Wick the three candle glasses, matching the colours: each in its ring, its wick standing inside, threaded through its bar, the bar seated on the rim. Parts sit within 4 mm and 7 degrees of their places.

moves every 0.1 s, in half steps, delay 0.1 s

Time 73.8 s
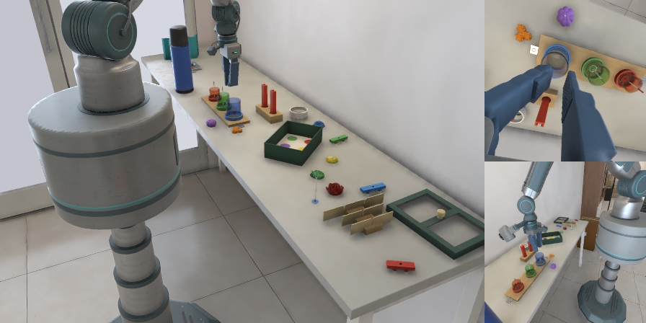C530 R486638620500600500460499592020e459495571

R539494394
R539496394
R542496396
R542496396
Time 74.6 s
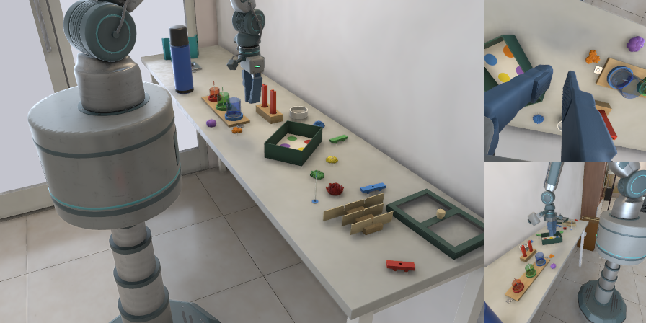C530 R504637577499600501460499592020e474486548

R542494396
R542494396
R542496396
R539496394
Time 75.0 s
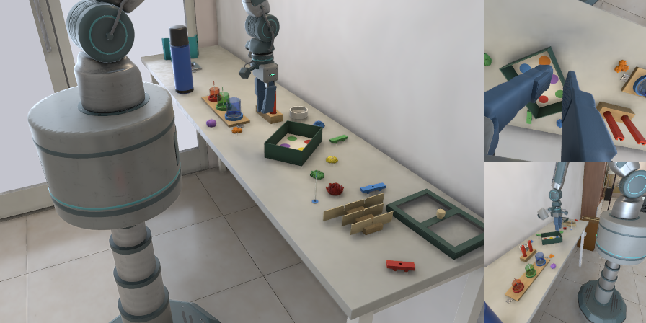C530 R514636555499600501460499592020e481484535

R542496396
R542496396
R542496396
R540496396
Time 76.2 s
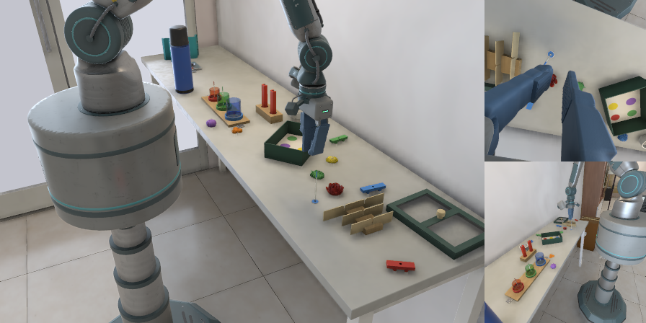C530 R540638492499600501460499592020e494489494

R512520469
R503512491
R499502498498500499500
R498498501
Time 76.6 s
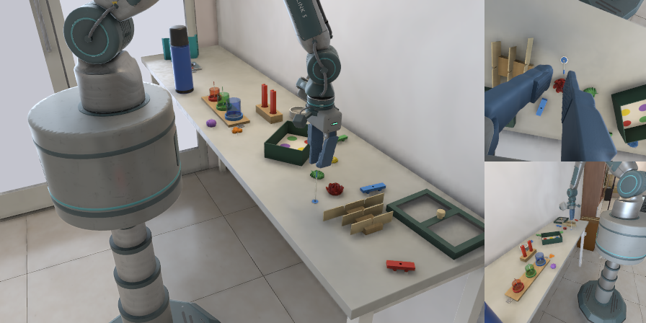C530 R542641488499600500460499592020e497492491

hold
hold
hold
R497498505
hold
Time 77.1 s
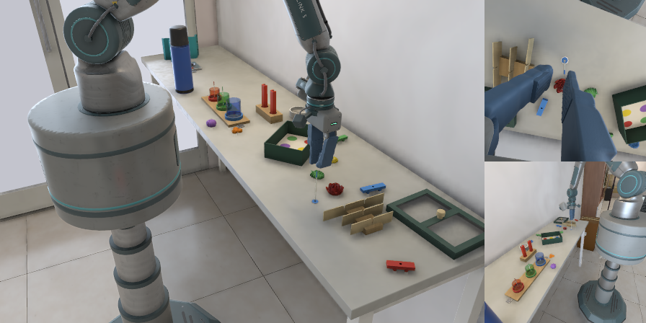C530 R542641488500600500460500592020e497492491

R497498505
hold
hold
hold
R496510501
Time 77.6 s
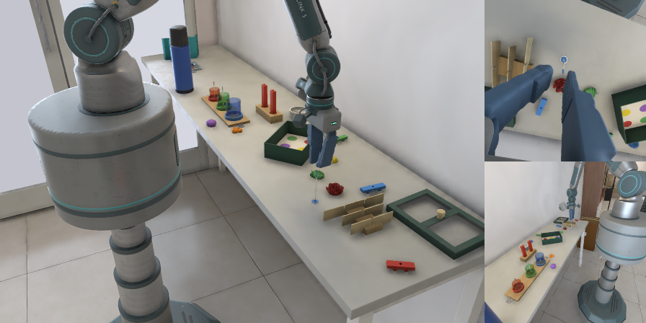C530 R542641488500600500460500592020e497492492

R496526501
R496542501
R496548501
R496540501
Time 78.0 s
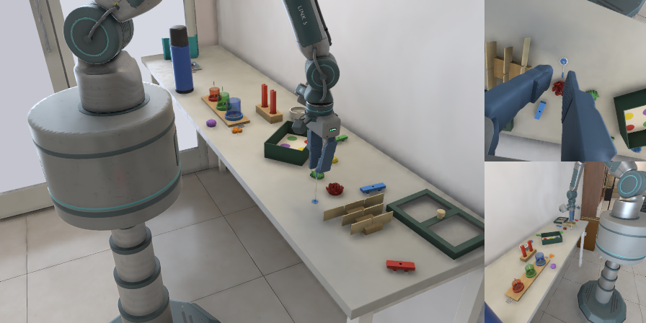C530 R542646488500600500460500592020e500496491

R496524501
R498510501
R498502501
hold
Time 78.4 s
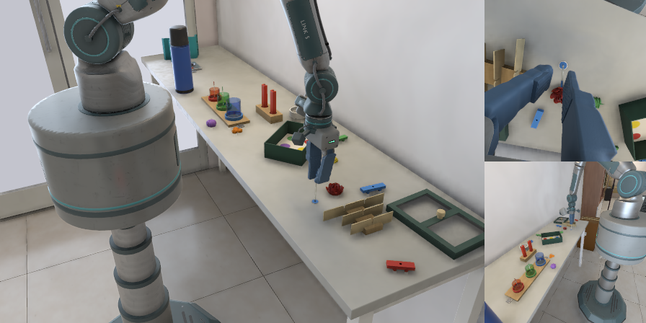C530 R542653488500600500460500592020e503501491

R498498501500500500480
hold
hold
hold
hold
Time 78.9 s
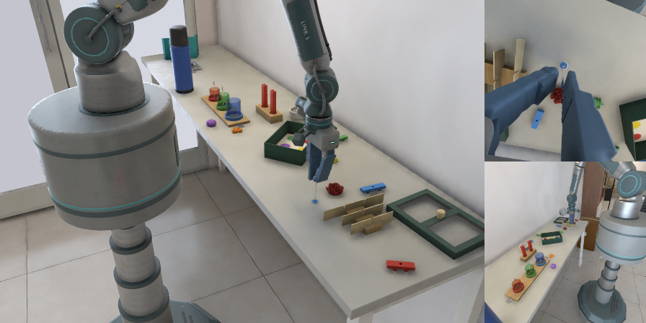C530 R542653488500600500460500592002e503501491

hold
R496496501
R496488501
R496476501
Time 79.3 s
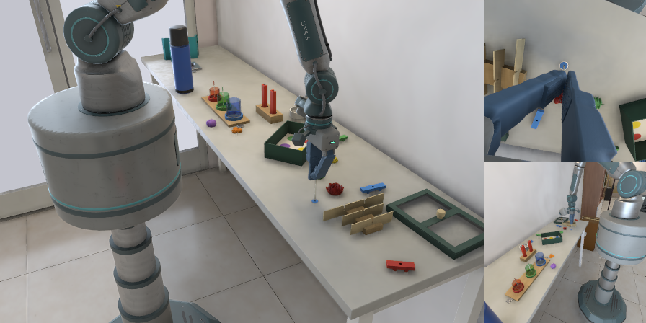C530 R542653488500600500460500592001e503500491

R498460501
R496450501
R497454503
R497466503
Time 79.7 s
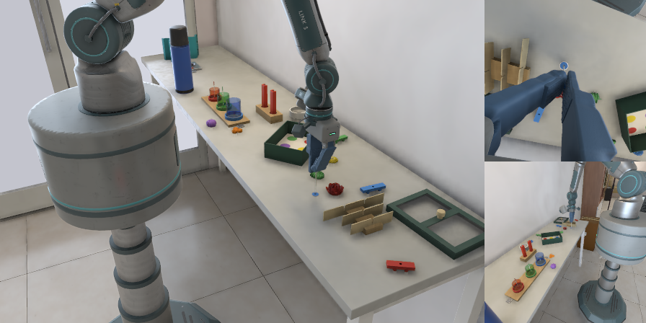C530 R542645488500600500460500592001e498494491

R498482501
hold
hold
hold
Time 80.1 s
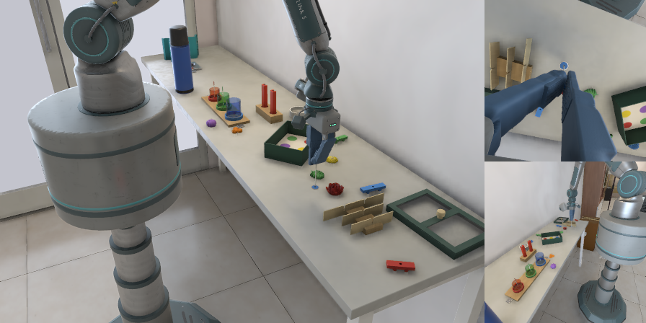C530 R542642488500600500460500592001e497493491

R493494517
R485492534
R474488560
R465486579
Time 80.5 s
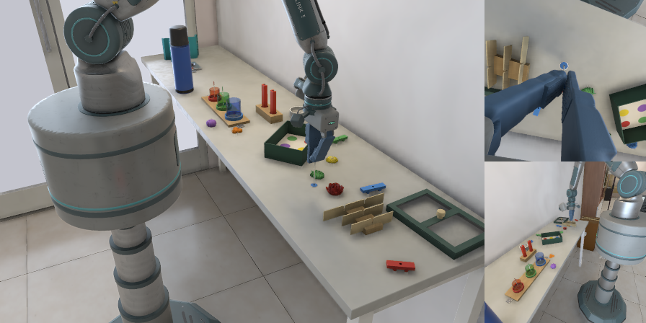C530 R540641492500600500460500592001e496491496

R460484596
R455484601
R454484604
R456482603
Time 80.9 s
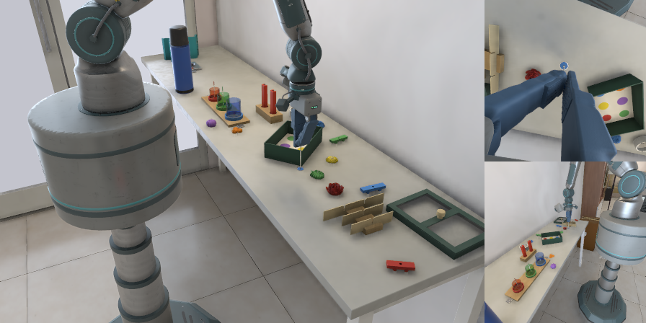C530 R532638512500600499460501592001e491486509

R456482603
R456482603
R456484603
R456484605
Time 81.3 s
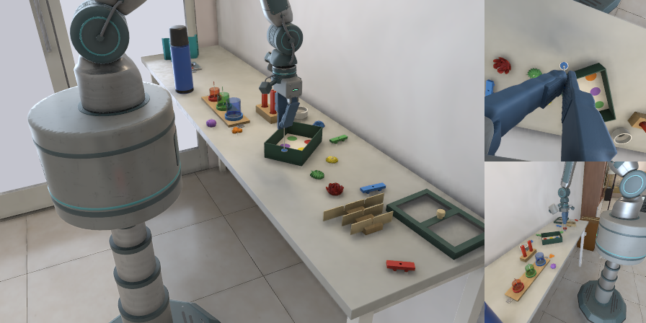C530 R523635534500600499460501592001e485483523

R456482603
R456482603
R456482603
R456482603
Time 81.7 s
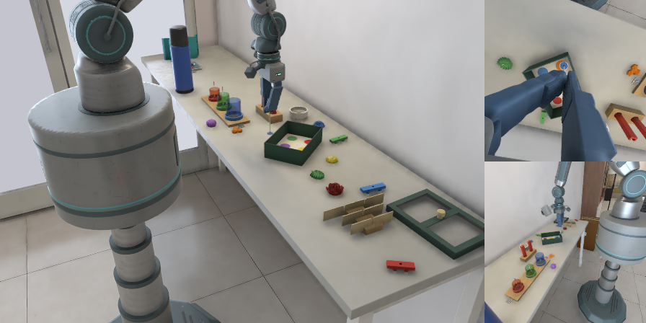C530 R513632556500600499460501592001e477481536

R458482602
R458482602
R457482601
R457482601
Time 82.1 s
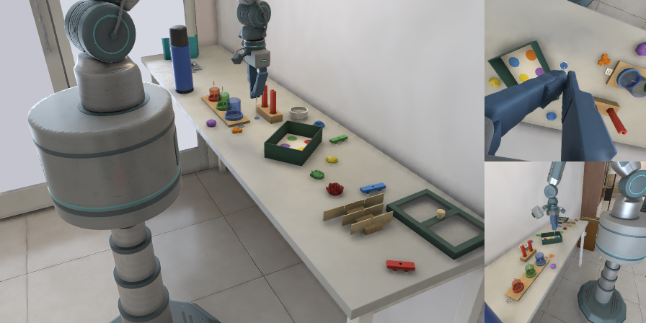C530 R504629577500600499460501592001e468481547

R457482601
R457484601
R457486601
R457490601
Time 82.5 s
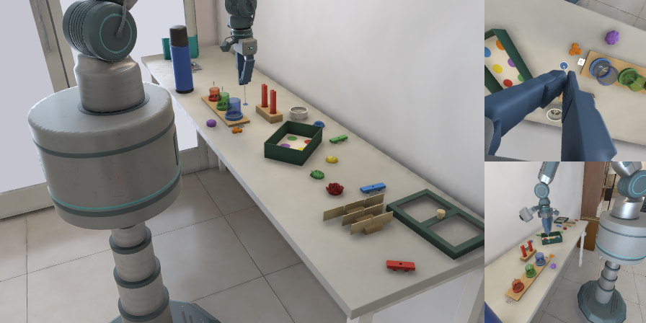C530 R495626599500600499460501592001e461483557

R460496596
R463504584
R474512560
R484516532
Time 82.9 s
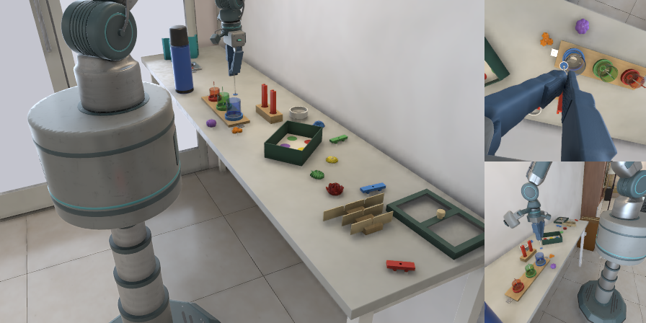C530 R487626619500600499460501592001e456489566

R493510511
hold
R499498498502500499500
hold
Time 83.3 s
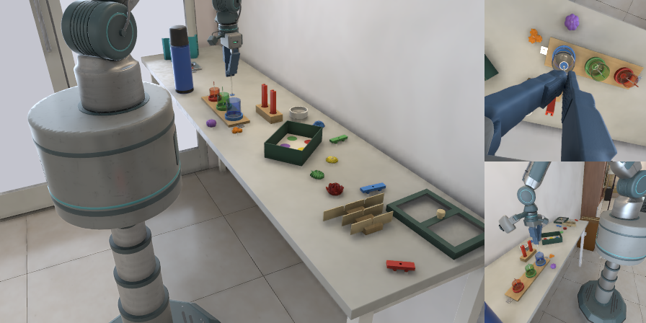C530 R486628621500600499460500592001e456490568

R499498496
R499498496
R499510496
R501528496
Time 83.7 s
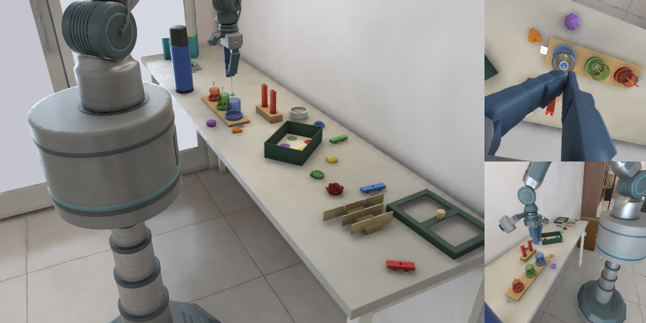C530 R486629621500600500460500592001e456491568

R501552496
R501570498
R499570498
R499558498
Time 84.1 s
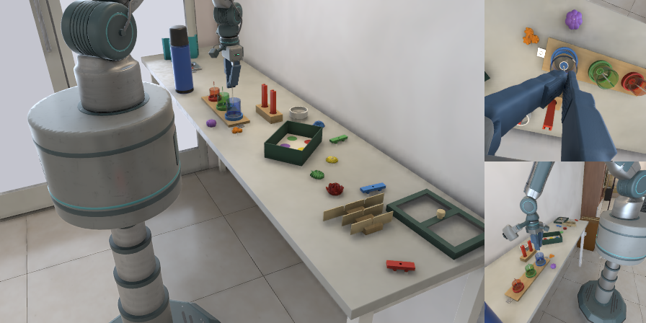C530 R486641621500600499460500592001e459497572

R499538496
R499524496
R499510496
hold
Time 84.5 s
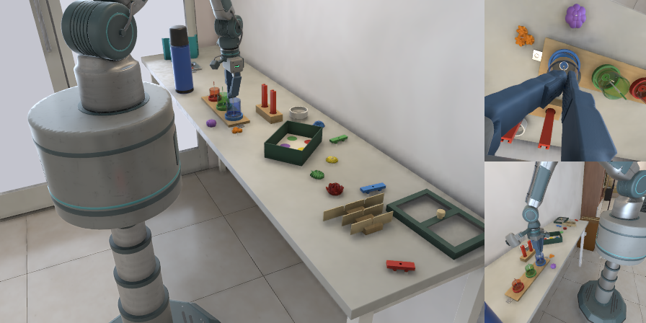C530 R486649621500600500460500592001e461504576

hold
R498498499500500500514
hold
hold
hold
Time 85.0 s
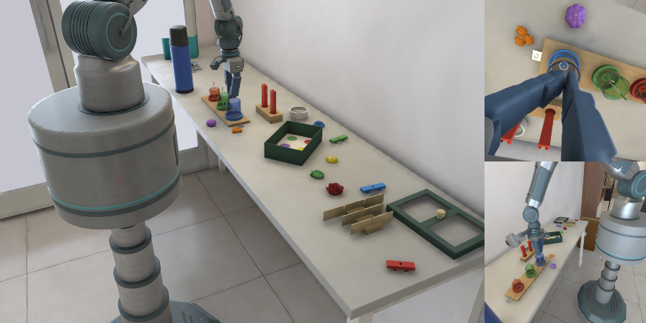C530 R486649621500600500460500592020e461504576

hold
hold
R499490498
R498478501
R498462501
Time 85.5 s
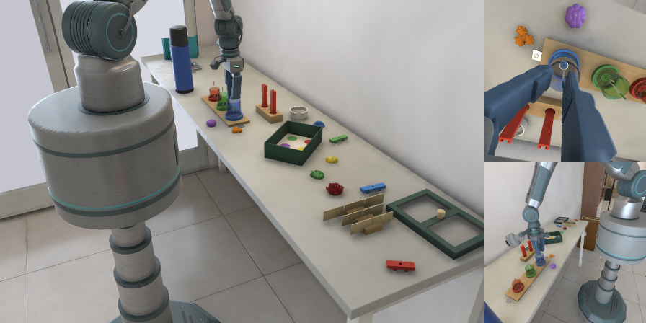C530 R486649621500600500460500592020e461504576

R498448499
R503450482500500500540
R515460458500500500540
R527474431500498500540
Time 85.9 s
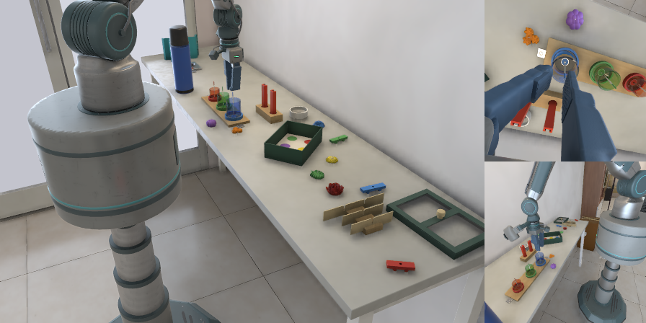C530 R487639618500600500460500592032e460495570

R538484409500494500535
R542494396500490500500
R543500393500488500500
R543504391500486500500
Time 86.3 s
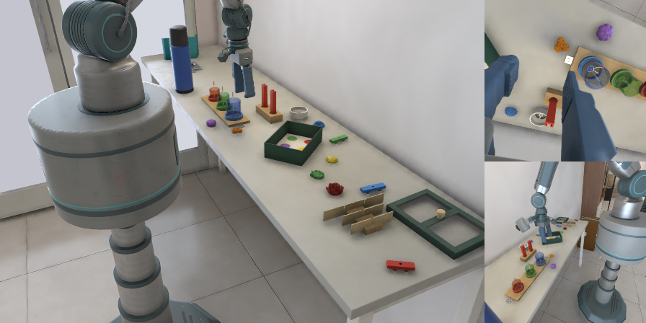C530 R496637598500600501454499589067e467489560

R545504393500484500500
R545506391501482502500
R543508393501482502500
R543508393500482500500
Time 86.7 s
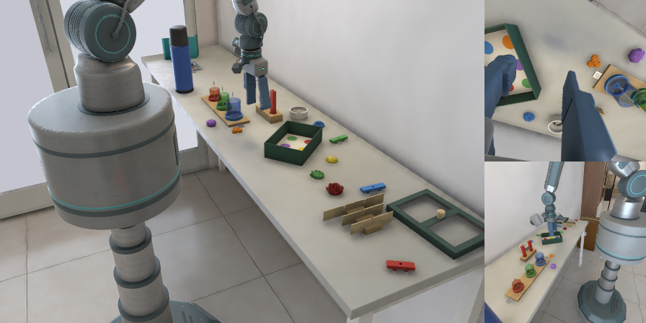C530 R505639578498600502445498583067e474488551

R543506393500484500500
R543506391500484500500
R543506391500482500500
R543508391500482500500
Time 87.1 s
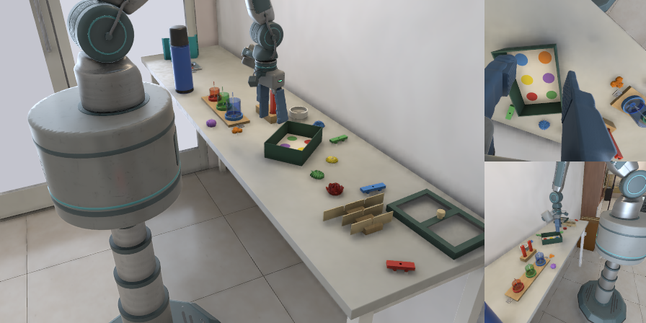C530 R515641553498600503433496574067e485488534

R543508393498482501500
R543508393498482501500
R543506393500482500500
R543506393500484500500
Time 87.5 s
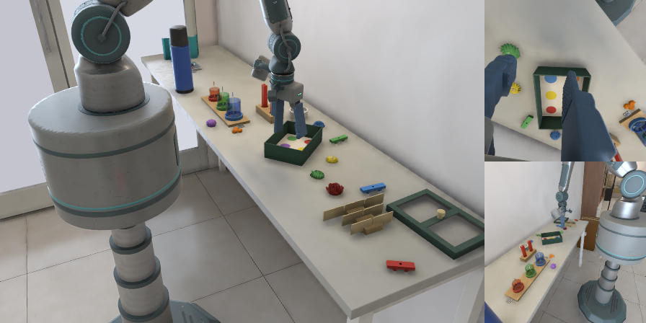C530 R525643531496600504424495565067e493489519

R543506393498484501500
R543508393498482501500
R543508393498482501500
R543508393498482501500
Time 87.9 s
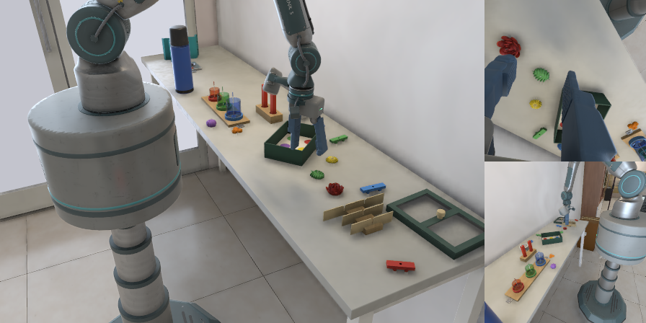C530 R534645511495600504418494556067e497492507

R544506395498482501500
R544506395500482500500
R544506395500484500500
R541506394498484501500
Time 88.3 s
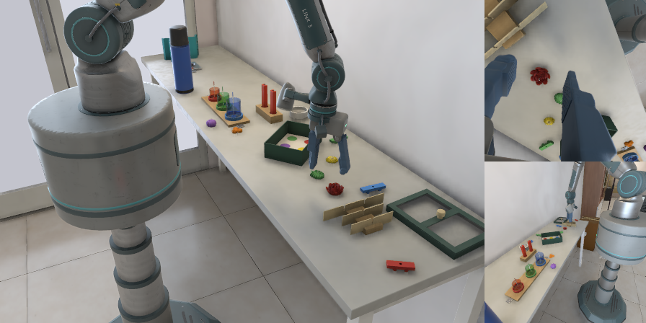C530 R545647486494600504410493543067e501499489

R542506396498482501500
R542506396498482501500
R542506396498484501500
R542506396498484501500
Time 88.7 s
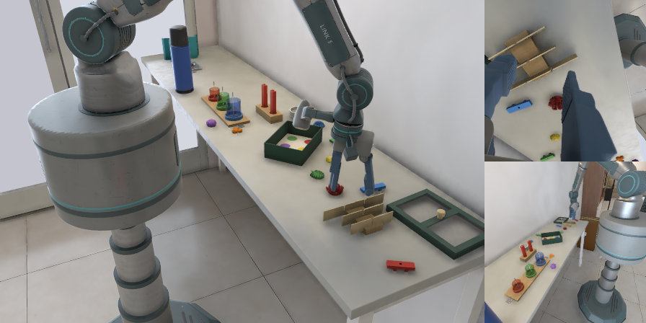C530 R554649464492600503406492532067e504507476

R542506396498482501500
R542508398498484501500
R542510398498488501500
R541516400498490501500
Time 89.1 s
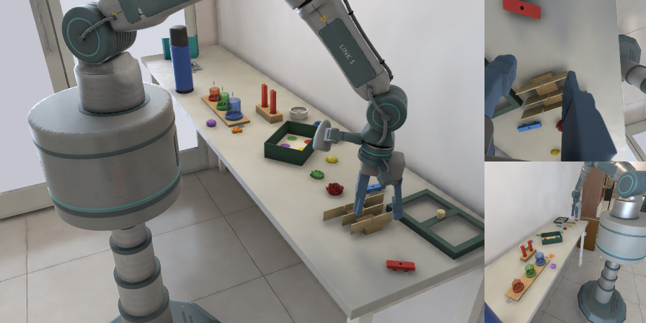C530 R563651444491600503403490522067e505516467

R537522406498492499500
R528526427
R518526455
R509520481
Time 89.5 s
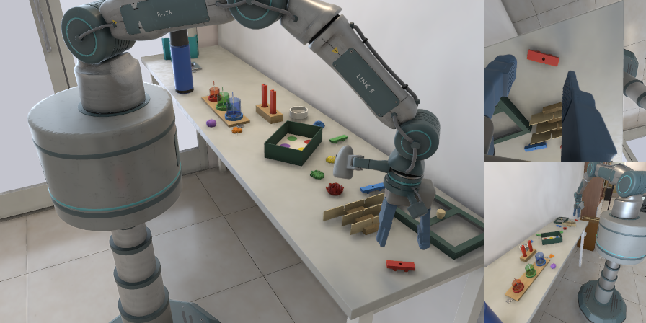C530 R570657425490599502402490517067e507534456

R503508495
hold
hold
hold
